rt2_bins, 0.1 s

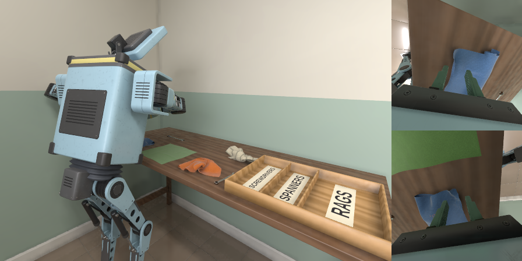R 274 81 884, 22 -4 -98, -93 29 -22, 41. L 341 315 883, 34 -13 -93, 89 -28 36, 40. Base. Camera -687 -756 1246, 90 38 -22, 40 -92 2

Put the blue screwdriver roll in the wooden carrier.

0 129 129 135 132 131 129 129 128 127 135 129 137 128 131 128 128 128
